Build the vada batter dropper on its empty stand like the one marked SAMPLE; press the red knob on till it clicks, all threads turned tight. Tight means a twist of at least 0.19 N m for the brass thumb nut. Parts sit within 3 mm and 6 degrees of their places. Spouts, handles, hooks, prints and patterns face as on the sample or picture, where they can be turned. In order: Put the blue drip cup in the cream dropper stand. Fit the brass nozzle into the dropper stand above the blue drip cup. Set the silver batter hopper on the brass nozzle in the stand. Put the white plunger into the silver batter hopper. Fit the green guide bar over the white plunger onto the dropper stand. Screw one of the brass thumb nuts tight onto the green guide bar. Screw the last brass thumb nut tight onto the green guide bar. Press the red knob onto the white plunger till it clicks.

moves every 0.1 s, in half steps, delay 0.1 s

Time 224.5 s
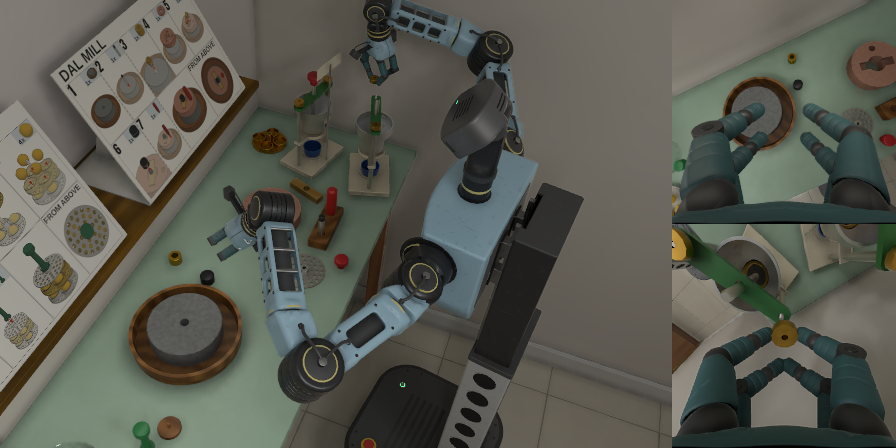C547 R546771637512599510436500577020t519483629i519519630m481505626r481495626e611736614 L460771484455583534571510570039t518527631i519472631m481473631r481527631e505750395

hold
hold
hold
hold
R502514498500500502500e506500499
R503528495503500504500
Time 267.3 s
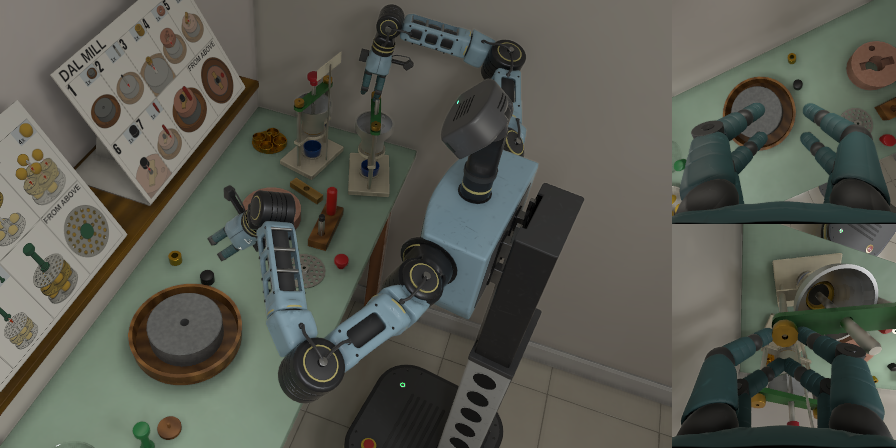C547 R539782635485599499487497401020t518483630i519519631m481505626r481495626e620742614 L460771484455583534571510570039t518527631i519472631m481473631r481527631e505750395

Ri498452463
Ri498452463
Rt501529485i498455468m500470477r500530477
Rt500514494i499476489m500485491r500515491
R500496498t500499500i500501500m500501500r500499500
Rt500497500i500503500m500503500r500497500
Rt500496500i500504500m500504500r500496500
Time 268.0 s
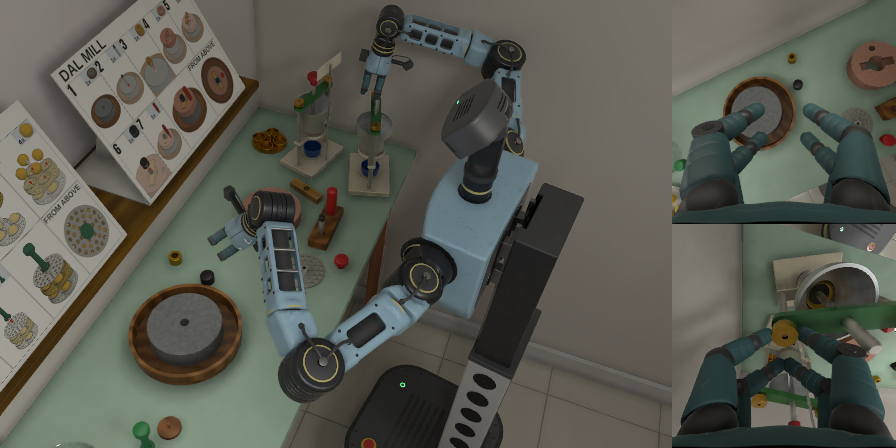C547 R539782635485599500487498401025t518481630i519521631m481507627r481493627e620742614 L460771484455583534571510570039t518527631i519472631m481473631r481527631e505750395

Rt500493500i500506500m500512502r500488502
Rt501493500m500514503r500486503
Rt501497501i500502500m500513504r500486504
Rm500509503
Rm500506502r500494502
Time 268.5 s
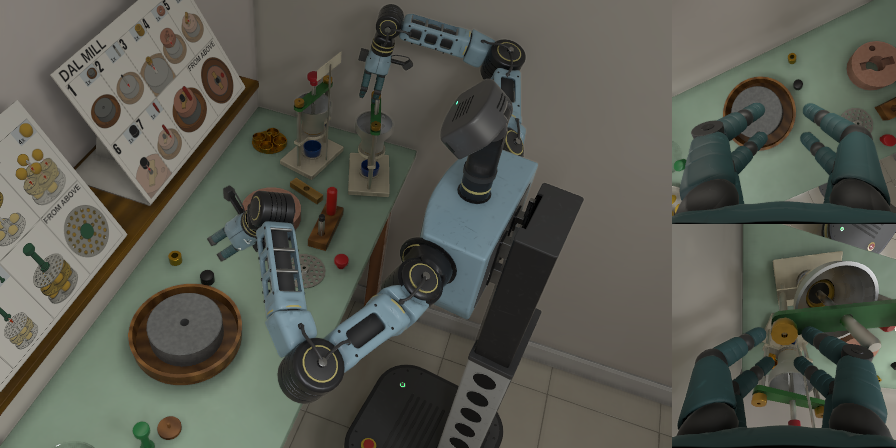C547 R539782635485599500487498401036t519475631i519526631m481521631r481478631e620742614 L460771484455583534571510570039t518527631i519472631m481473631r481527631e505750395

hold
R502494498r500498500
R502476498
R502454498t500495500i500504500m500505500r500495500
R501434494e487470494
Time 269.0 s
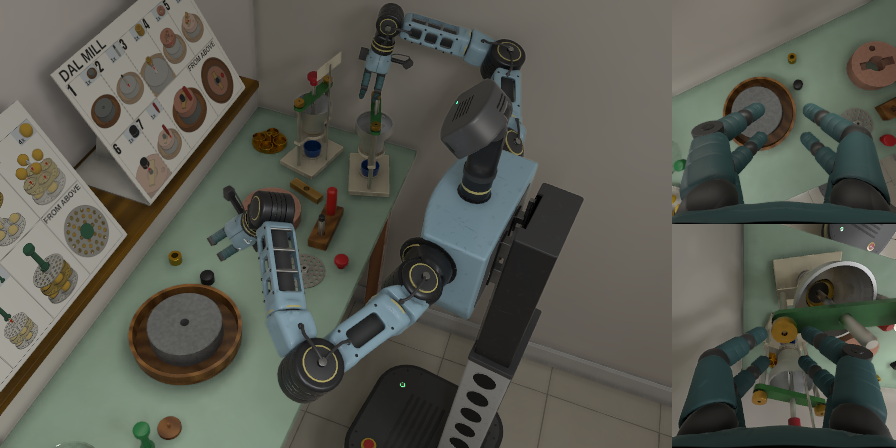C547 R539780635485599500487498401035t519475631i519526631m481525631r481475631e620741614 L460772484455583534571510570039t518527631i519472631m481473631r481527631e505750395

R495424483500498498500
R488422461499498496500
R477430435499496492500
R468446404498494490500
R460464377500492488500
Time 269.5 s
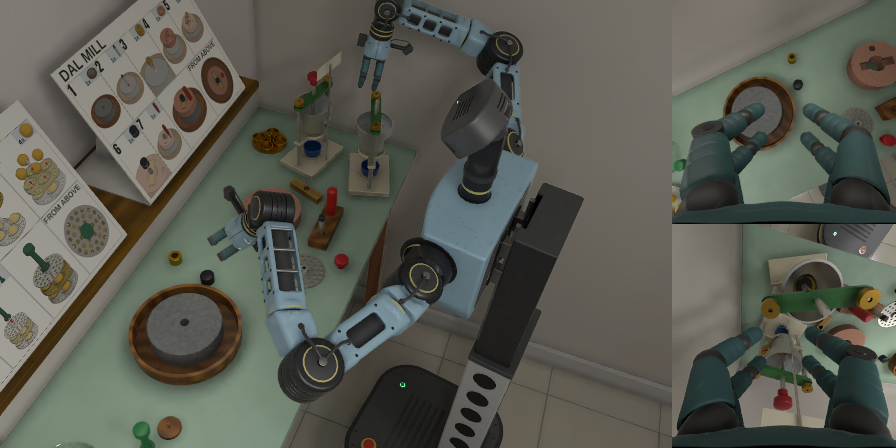C547 R536767629487599500488498401043t519470631i519530631m481529631r481471631e616735613 L460771484455583534571510570039t518527631i519472631m481473631r481527631e505750395

R458488353500492488500
R460512340500492490500e449464484
R465538334499494492500e453470485
R473560336497494494500
R482580341498496498500
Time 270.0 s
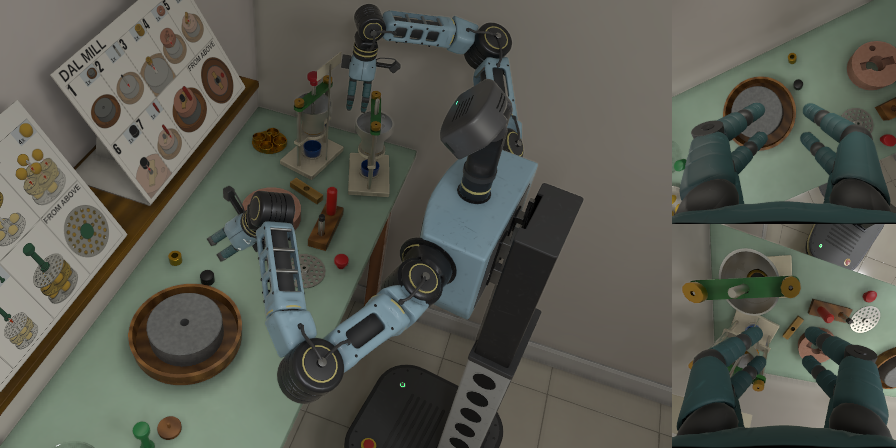C547 R527768598495600500493500400043t519470631i519530631m481529631r481471631e605727610 L460771483455583534571510570039t518527631i519472631m481473631r481527631e505750395

R489596348498496500500
R494606353498496500500
R497614357498496500500
R498620361498494500500e420498479
R498624365498494498500e408502470
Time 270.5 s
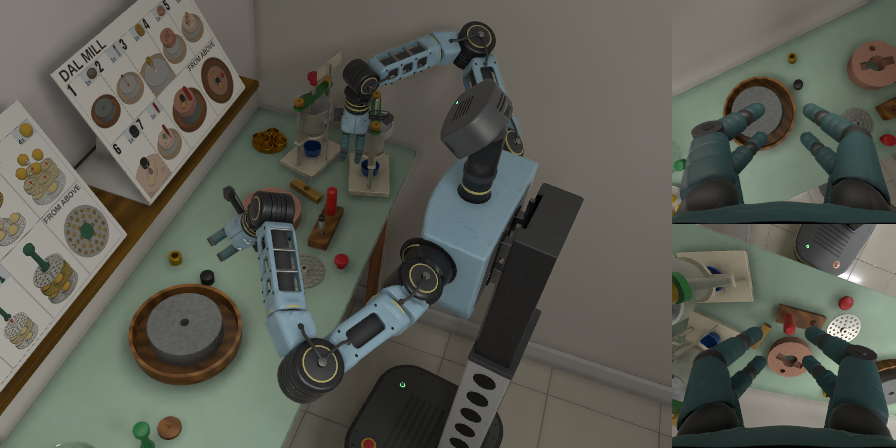C547 R525788570496600501495501400043t519470631i519530631m481529631r481471631e593726608 L460772483455583534571510570039t518527631i519472631m481473631r481527631e505750395

R498626367498494498500e396506460
R499626368497494496500
R497624373497492496500
R499620381497492496500
R499612395
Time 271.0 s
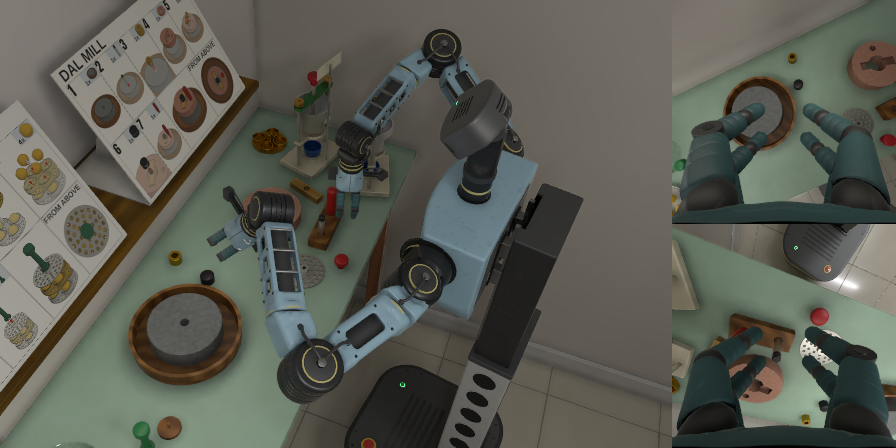C547 R523812545498600501500501400043t519470631i519530631m481529631r481471631e571729598 L460772483455583534571510570039t518527631i519472631m481473631r481527631e505750395

R498600411498494498500
R497584432498496498500
R496566450498496498500
R499542470
hold
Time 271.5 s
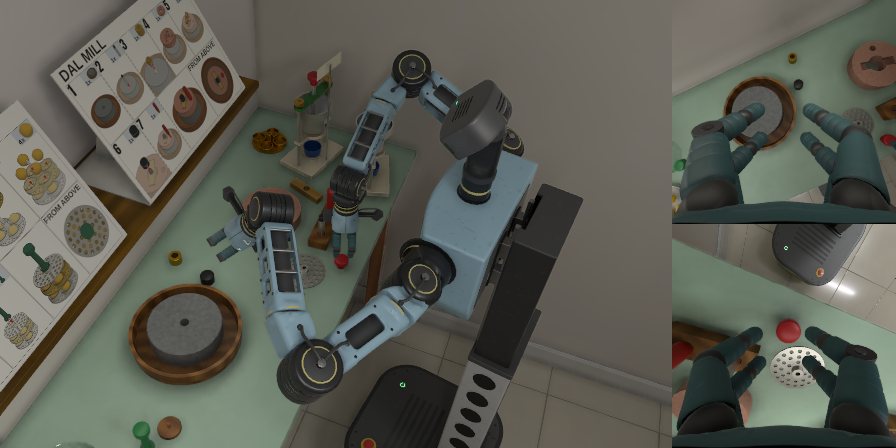C547 R522828532501600501502501400043t519470631i519530631m481529631r481471631e558736588 L460772483455583534571510570039t518527631i519472631m481473631r481527631e505750395

R501508496
hold
hold
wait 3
R505500503
hold
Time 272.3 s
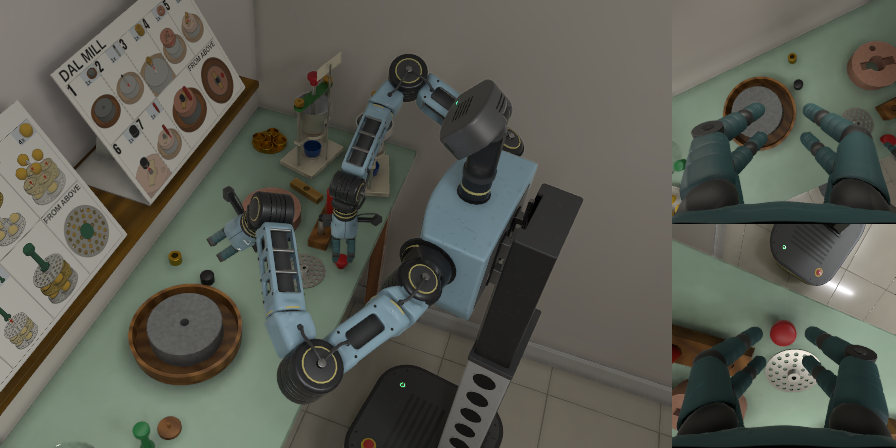C547 R522829531500600500503500400043t519470631i519530631m481529631r481471631e557737588 L460772483455583534571510570039t518527631i519472631m481473631r481527631e505750395

R503500504
hold
hold
hold
R504512499
R504526499t500505500i500494500m500495500r500505500
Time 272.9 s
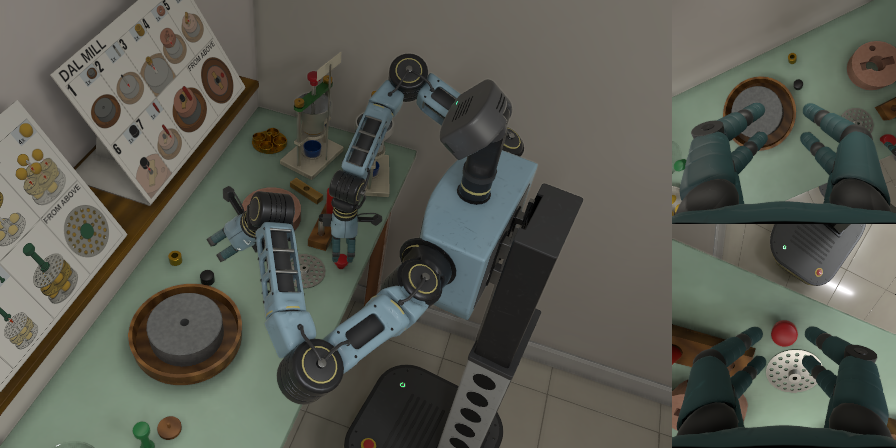C547 R522829531500600500503500400043t519470631i519530631m481529631r481471631e557737588 L460772483455583534571510570039t518527631i519472631m481473631r481527631e505750395

R504542501
R502548502t500505500r500505500
R502542502t500508498i500488497m500487497r500513497
R502530500t500501500i500498500m500498500r500502500
R502518502i500501500r500499500
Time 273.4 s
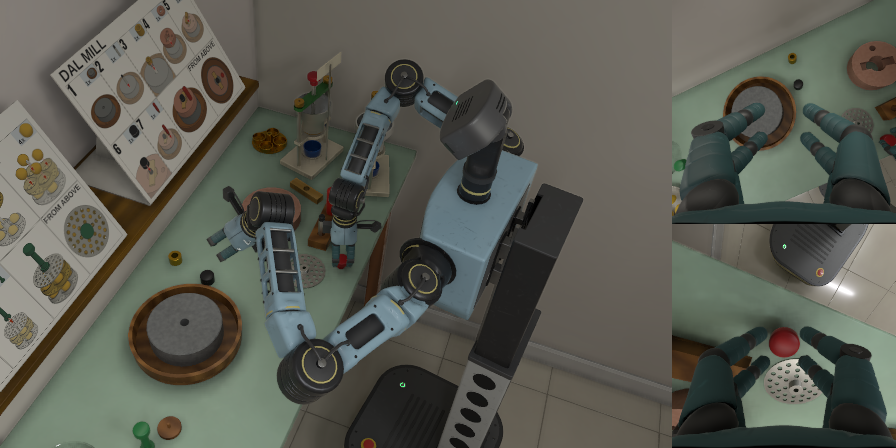C547 R522837531500600500503500400027t519478630i519521630m481521631r481480630e555741587 L460772483455583534571510570039t518527631i519472631m481473631r481527631e505750395

R504512501t500504501i500497501m500496501r500503501
Ri500497500m500497500r500503500
R502504500t500509497i500485495m500485495r500515495
R502502500t500504500i500496500m500495500r500504500
Ri500499501m500499501r500500501
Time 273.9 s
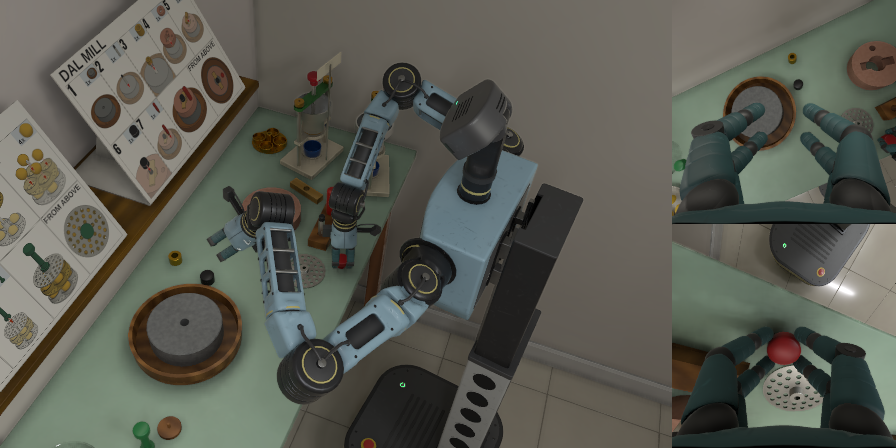C547 R522839531500600500503500400016t519483630i519516630m481515630r481485630e554742586 L460772483455583534571510570039t518527631i519472631m481473631r481527631e505750395

Rt500512495i500484493m500484493r500517493
Rt500524487i500465479m500466479r500535479
Rt500531479i500456465m500457465r500544465
Rt499528482i500458467m500460467r500541467
R502496502t498527484m500461468r500540468
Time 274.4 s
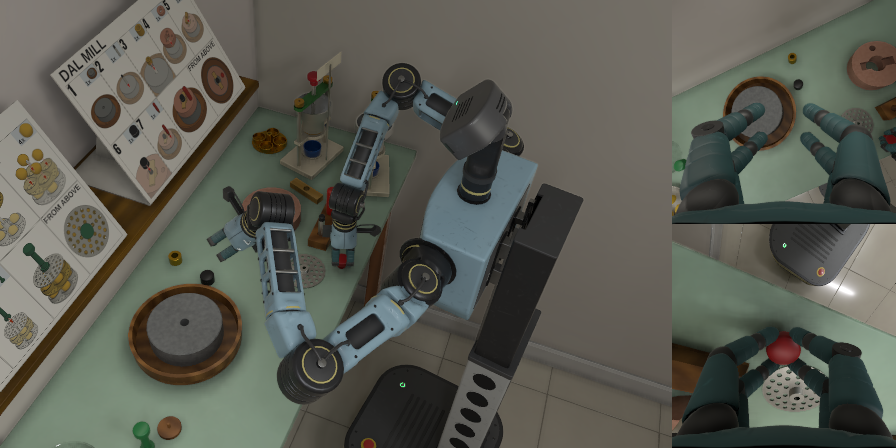C547 R522839531500600500503500400009t520488628i519513630m481510629r481488629e554742586 L460772483455583534571510570039t518527631i519472631m481473631r481527631e505750395

R502482502
R502462502m500462469
R503436508
R507416515498502500500e534450523
R510398537e552444536
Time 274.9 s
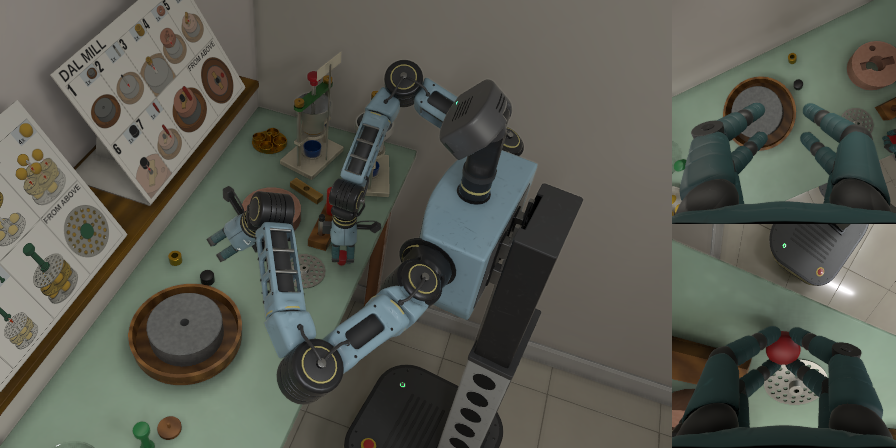C547 R522833532500600500503500400008t521489628i519513629m481509628r481489629e557738588 L460772483455583534571510570039t518527631i519472631m481473631r481527631e505750395

R514386559500504500500
R517380580500504500500
R520376598500506500500
R522378610500506500500
R523380618502508498500
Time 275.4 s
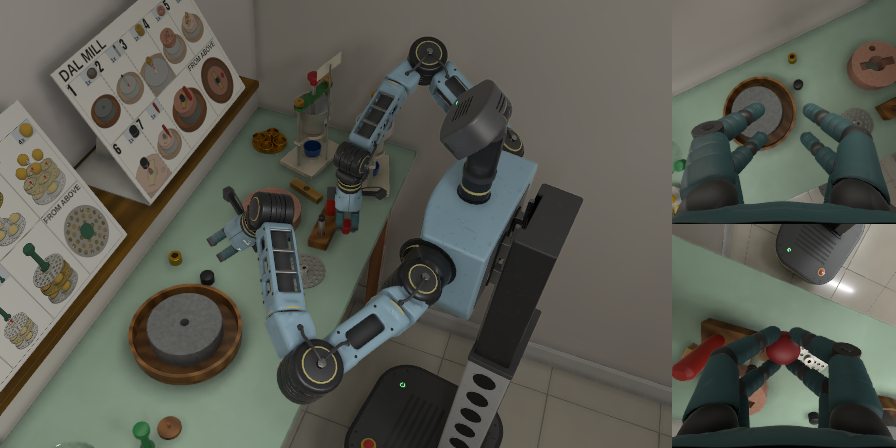C547 R524811545499600499500499400008t521489628i519513629m481509628r481489629e575728600 L460772483455583534571510570039t518527631i519472631m481473631r481527631e505750395

R524382620502508498500
R526382621502510498500
R526384623502512498500
R528386623500514498500
R530388625500514498500
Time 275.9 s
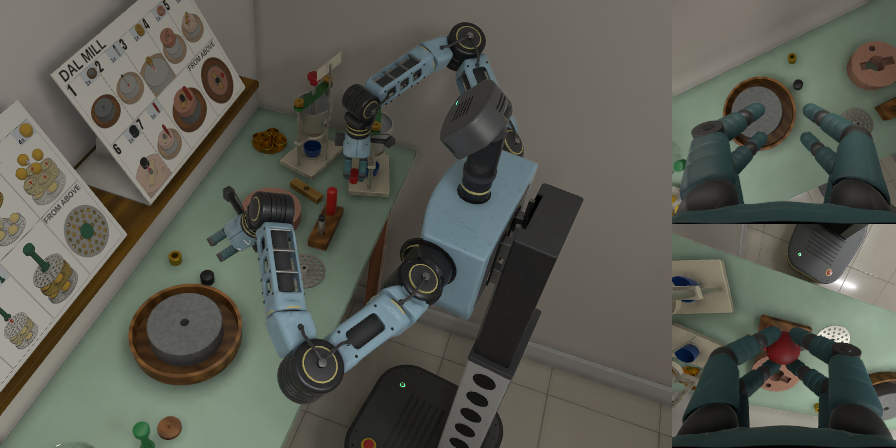C547 R528791566499600500494500400008t521489628i519513629m481509628r481489629e592726607 L460772483455583534571510570039t518527631i519472631m481473631r481527631e505750395

R533390626502516500500e573500512
R535392630502516500500e564500508
R537396630502518500500e553498503
R539404629502518498500
R541412625502518498500
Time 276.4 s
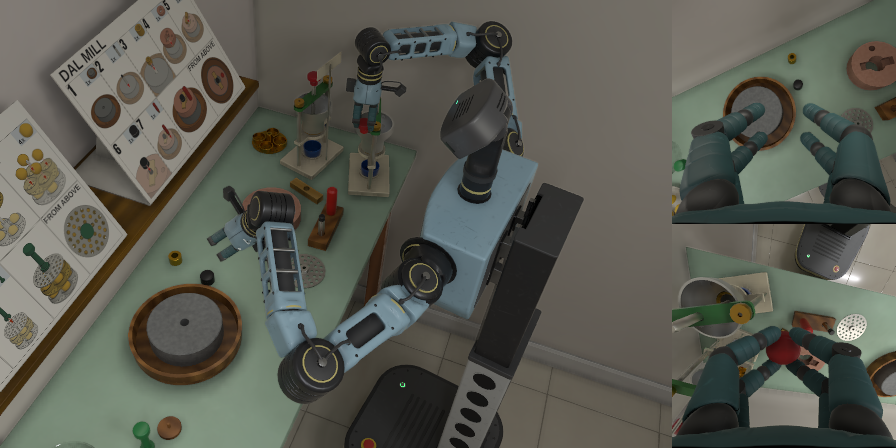C547 R535767592499600499483499401008t521489628i519513629m481509628r481489629e609727610 L460772483455583534571510570039t518527631i519472631m481473631r481527631e505750395

R539426615502518498500
R537440603502516498500
R533460588502514500500
R528476570502510500500
R520490547
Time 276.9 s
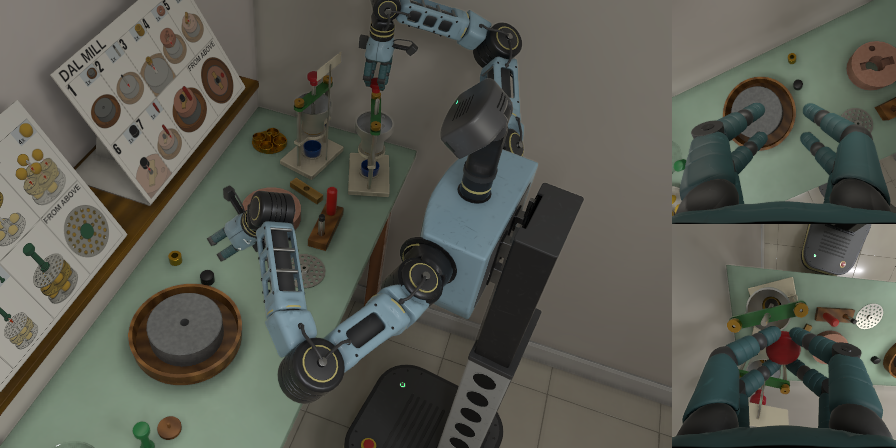C547 R541755611500600499473499404008t521489628i519513629m481509628r481489629e613727610 L460772484455583534571510570039t518527631i519472631m481473631r481527631e505750395

hold
hold
hold
hold
hold
